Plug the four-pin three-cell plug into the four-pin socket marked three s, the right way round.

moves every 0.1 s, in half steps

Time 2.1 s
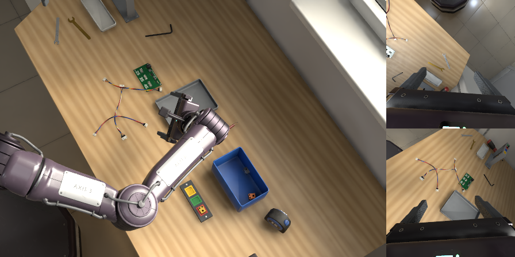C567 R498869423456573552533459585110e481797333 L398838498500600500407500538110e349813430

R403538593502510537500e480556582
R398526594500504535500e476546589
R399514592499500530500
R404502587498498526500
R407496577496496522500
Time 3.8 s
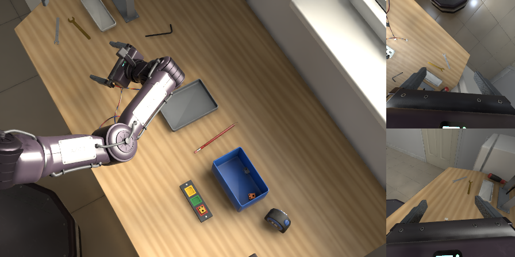C567 R450873467427548548545482588110e468810373 L398839498500600500407500538110e349813430

R493494495
hold
hold
hold
R496502497 L496504499
R496514497e498514510 L496516499e499512506
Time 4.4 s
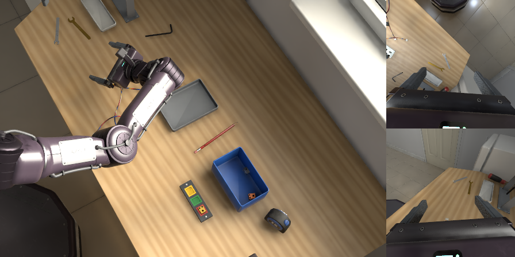C567 R449873466427548548545482588110e468810372 L398839499500600500407500538110e349813430

R496530499e499532508 L496532497e501530506
R496542499e498540510 L498544498e499540504
R498548500e495538515 L498550500e497540506
R496546497e495538515 L496548499e497540506
R494540497e496538510 L496540497e499538504
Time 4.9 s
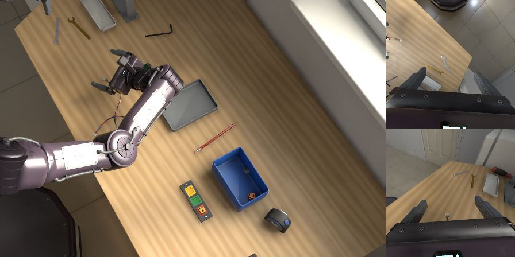C567 R450884466427548548545482587110e467821373 L398850499500600500407500538110e349825430

R494538497e499538508 L498536498e499536504
R496530497e501538504 L498530498e503534507
R498514498e502526500 L496514497e503522507
L498500498
hold
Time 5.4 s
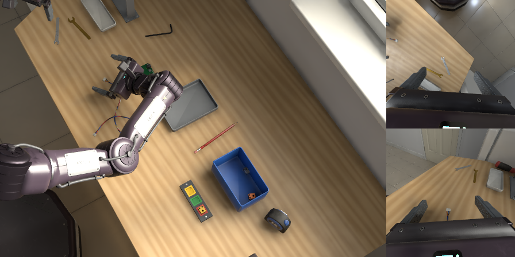C567 R449892466427548548545482587110e468829372 L398858498500600500407500537110e349833430

hold
L496502499
R496498497500500500460
R496500497498502502460
R496506497495504503460
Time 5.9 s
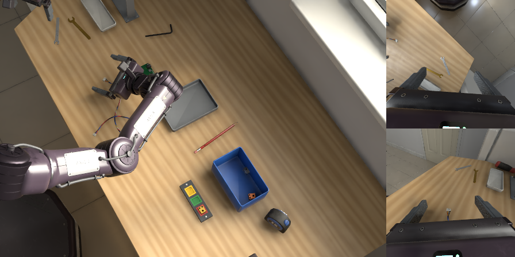C567 R449892466427548548546483587110e468829372 L398858499500600500407500538110e349832430

R494510497493504505500
R494510497491506505460
R494512497491506505460
R494514497491506505460
R496510499491506505460
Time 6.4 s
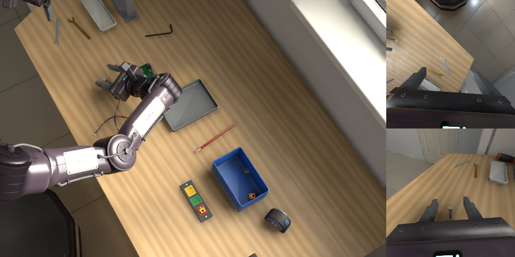C567 R449896466427549548551493586050e466830374 L398858499500600500407500538110e349832430

R496510497493506505473
R496510497493506505500
R496510497493506505500
R496506497
R496504497
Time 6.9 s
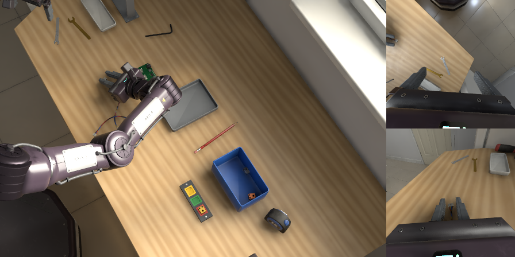C567 R449899466427548548555500583023e465830377 L398858499500600500407500538110e349832430

R496504497
R496502497
R494500497
hold
hold
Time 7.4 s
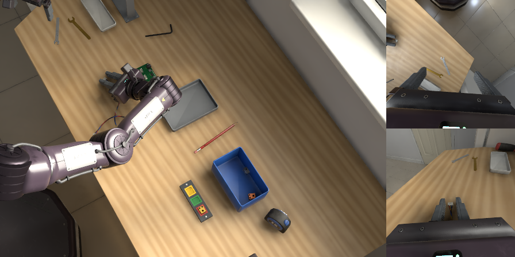C567 R449900466427548548555500583023e464830378 L398858499500600500407500538110e349832430

hold
R495498495
R495500495
R496502497
hold
hold
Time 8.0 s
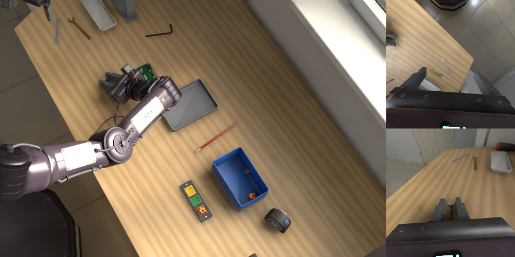C567 R449901466427548548555500584024e464829379 L398858498500600500407500538110e349832430

hold
R496500497498500500476
hold
hold
hold
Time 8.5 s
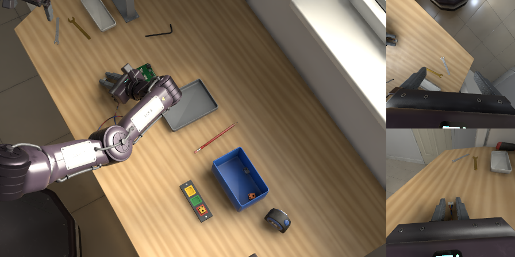C567 R449901466427548548555500583017e464829380 L398858499500600500407500538110e349832430

hold
hold
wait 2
R493486495503498496500
R495470495507494493500
R498450498512492488500
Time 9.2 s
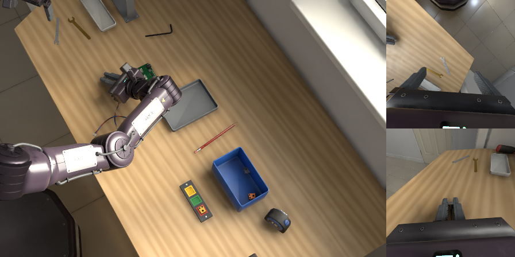C567 R449898466427549548553497585012e465830376 L398858499500600500407500538110e349832430

R500438498517490483500
R506432499521486471500
R512430500525482460500
R518436501523482449500
R522448500521482441500
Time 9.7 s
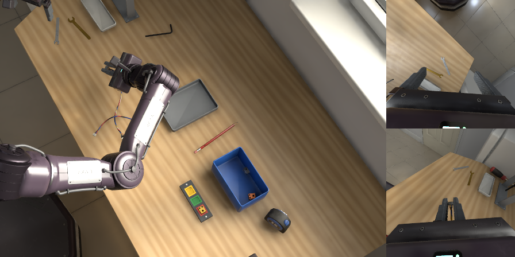C567 R452881466439562549534465587012e472828362 L398858498500600500407500538110e349832430

R528460503515480436500
R532470502510478433500
R536480502504478430500
R538488501499478427500
R541496499492478428500
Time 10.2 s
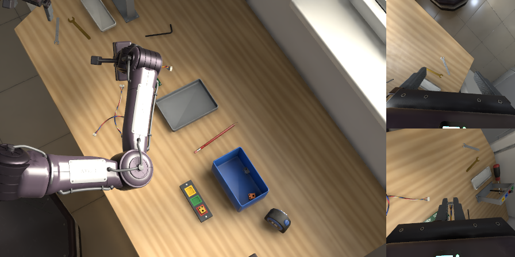C567 R462874467478586546485451586012e478820362 L398858499500600500407500538110e349832430

R543502499486478429500e502472547
R545512498480480429500
R547524498475484433500
R547542500476492441500
R545556500478498452500
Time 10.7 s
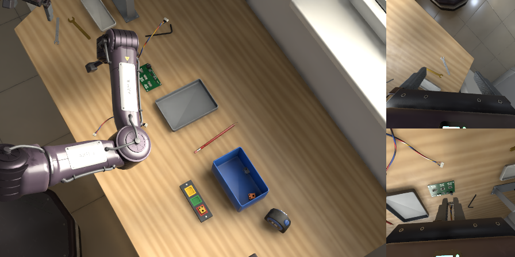C567 R474878467525592531450485585012e475816375 L398858499500600500407500538110e349832430

R531566497487500471500
R517566497496502489500
R507556497
R500540498
R498520498
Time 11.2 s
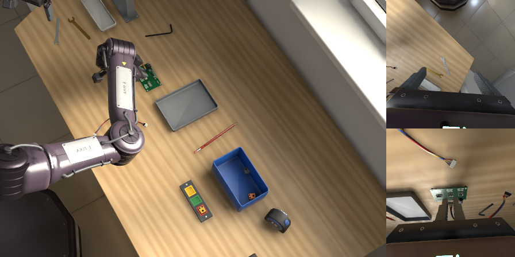C567 R481895467542588523449502586012e472820378 L398858498500600500407500538110e349832430

R498506498500500500500
R496500497
hold
hold
hold
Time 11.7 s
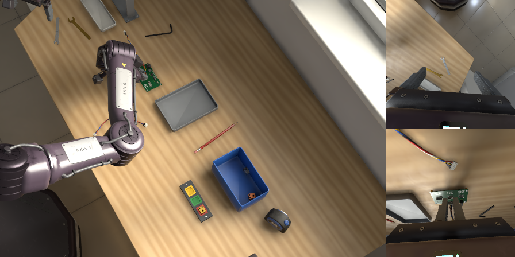C567 R481896467542588523449502586012e472820378 L398858499500600500407500538110e349832430

hold
hold
hold
hold
hold
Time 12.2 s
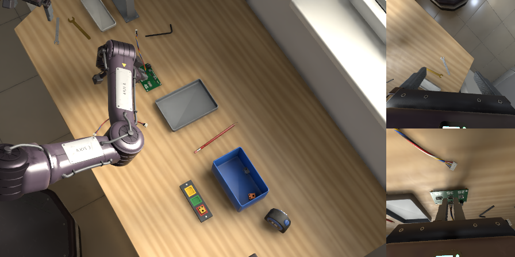C567 R481896467542588523449502586012e472820378 L398858499500600500407500538110e349832430

hold
hold
hold
hold
hold
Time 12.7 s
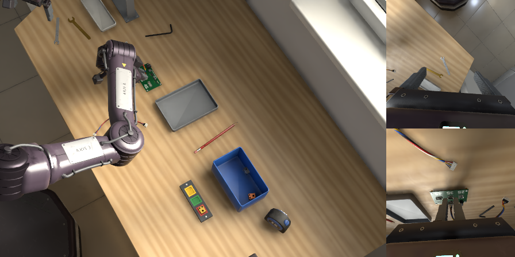C567 R481896467542588523449502586012e472820378 L398858499500600500407500538110e349832430

hold
hold
hold
hold
hold
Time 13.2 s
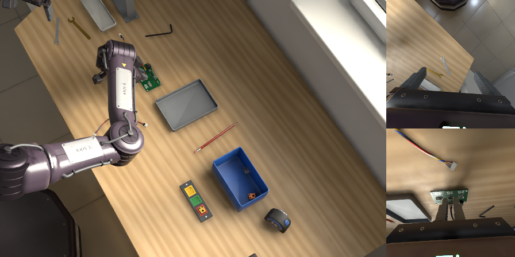C567 R481896467542588523449502586012e472820378 L398858499500600500407500538110e349832430

hold
hold
hold
hold
hold
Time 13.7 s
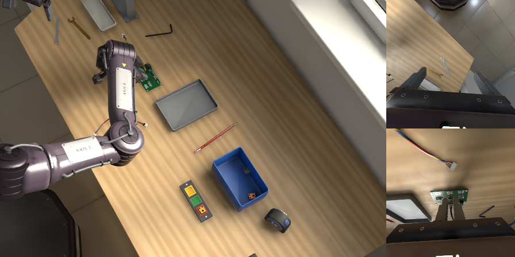C567 R481896467542588523449502586012e472820378 L398858499500600500407500538110e349832430

hold
hold
R498500500500500498500
R498504498499500496500
R496504497
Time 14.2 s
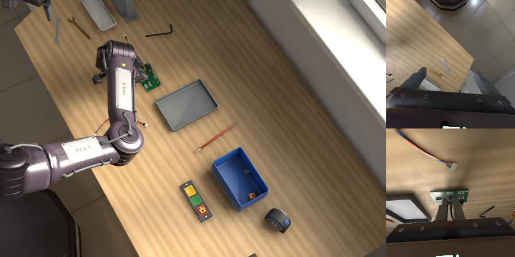C567 R481897467543587523449503586012e471820378 L398858499500600500407500538110e349832430

R498504498
hold
hold
hold
hold
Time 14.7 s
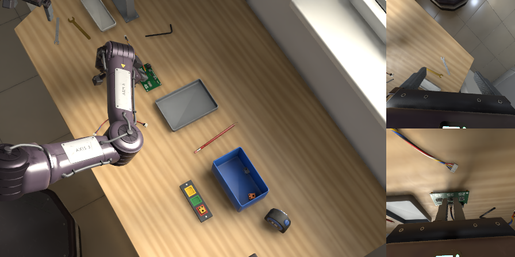C567 R481898467544587523449503586012e471820378 L398858499500600500407500538110e349832430

hold
R498498500
hold
R498496500
hold
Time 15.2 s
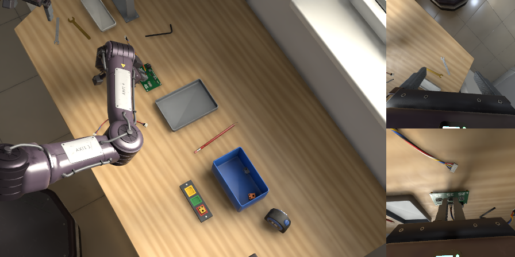C567 R481898467544587523449503586012e471820378 L398858499500600500407500538110e349832430

hold
hold
R498502498
R498504498
R496504497
R496502499
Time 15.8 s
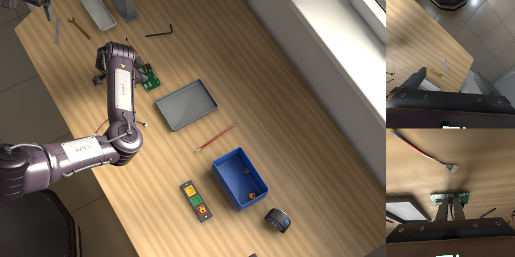C567 R481899467544587523450503586012e471821378 L398858499500600500407500538110e349832430

R496504497
R496506497e496496510
R496508497
R496512497
R496516497
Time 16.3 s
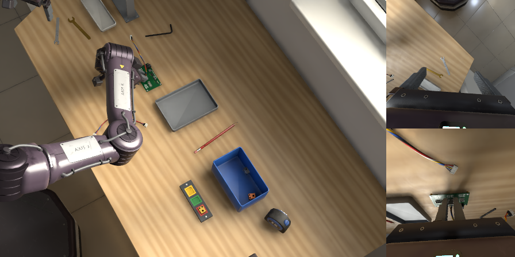C567 R481899467545586523450503586012e471820379 L397858498500600500407500538110e349832430

R497518495498500502500
R495520495
R495520495
hold
hold
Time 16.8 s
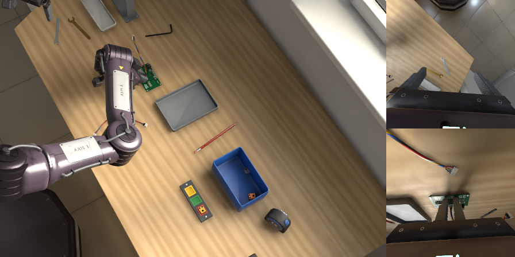C567 R481900467546586524450503587012e471820379 L397858498500600500407500538110e349832430

hold
hold
R495520495
R495522495
R495524495
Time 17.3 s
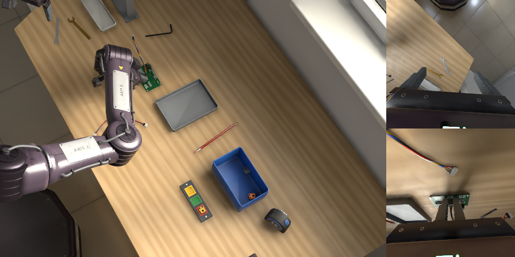C567 R481900467546586524450503587012e471820379 L397858498500600500407500538110e349832430

hold
R495526495
hold
hold
R496512497495498505510
R498502500495498505505
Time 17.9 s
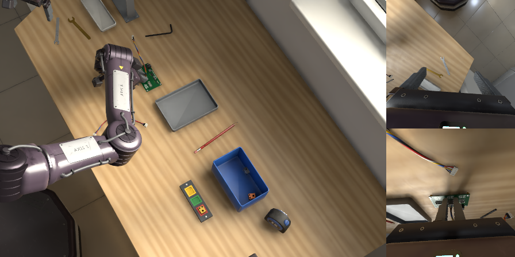C567 R481900467545586523450503587012e471820379 L398858499500600500407500538110e349832430

R498498500
R498498500500500502500
R498492500
R500488500
R500490502500500500494
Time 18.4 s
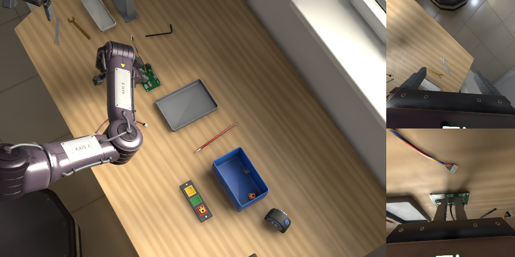C567 R482899467544587522450503586013e471820379 L398858499500600500407500538110e349832430

hold
R496496499500500500496
hold
R498500498500500500497
R496504499
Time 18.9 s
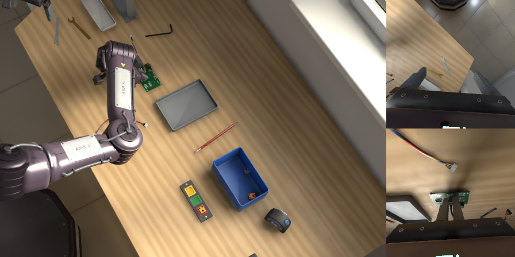C567 R482899467544587522450503587009e471820379 L398858498500600500407500538110e349832430

R496508497
R496510497500500500497
R496514497
R496518497
R496522497
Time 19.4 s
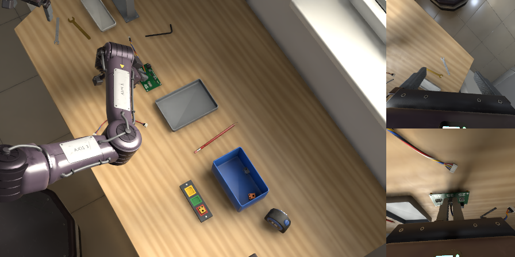C567 R482899467545586523450503587009e471820379 L397858498500600500407500538110e349832430

R497524495
R497522495
R497526495
R497528495 L500500500
hold
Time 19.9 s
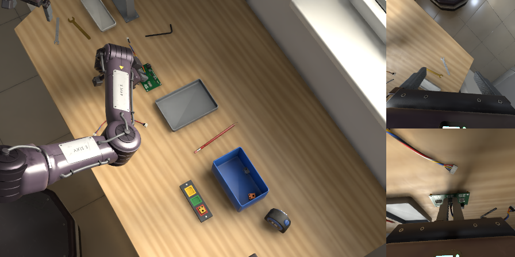C567 R482899467546586523451503587009e470821379 L397858498500600500407500538110e349832430

hold
hold
hold
hold
R496514497
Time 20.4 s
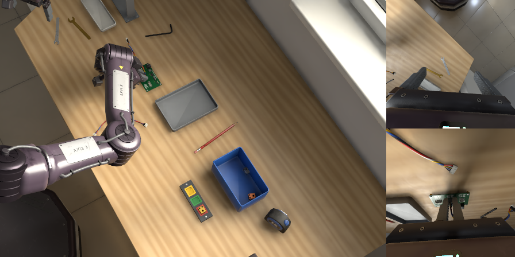C567 R482899467546586523451503587009e470821379 L397858498500600500407500538110e349832430

R498504500
R498498500
R496494499
R498492502
hold
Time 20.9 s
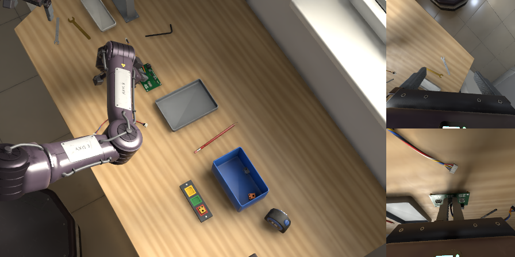C567 R482899467544587522450504587009e471821379 L398858499500600500407500538110e349832430

hold
hold
R498494502502500498513
R498496502
hold
hold
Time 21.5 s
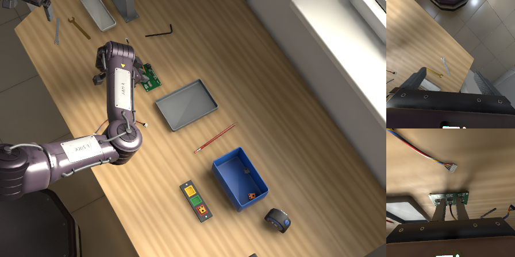C567 R481899468544587522450503587022e471820379 L398858498500600500407500538110e349832430

R494494497
R491488494
R493490495e494512497
Re488528490
Re480538486
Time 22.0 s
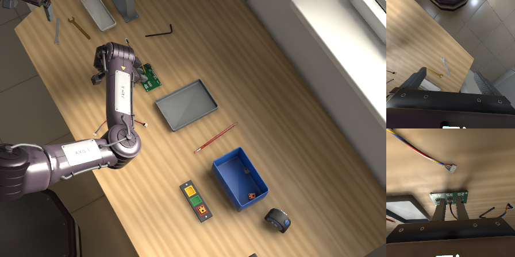C567 R481898467544587522450503587022e470823377 L398858498500600500407500538110e349832430

Re478538484
Re478536484
Re476536486
Re476534486
Re476530486
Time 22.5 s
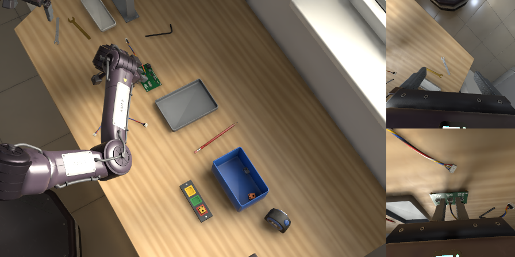C567 R481898467544587522450503587022e464834372 L398858498500600500407500538110e349832430

Re476528488
Re476526488
Re477524490
Re477522492
Re477520492
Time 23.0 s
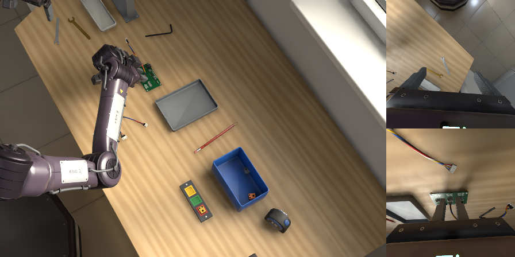C567 R481898467544587522450503587022e457842367 L398858498500600500407500538110e349832430

Re479518494
R491488494500500500518
R480472488
R469456482
R461446479
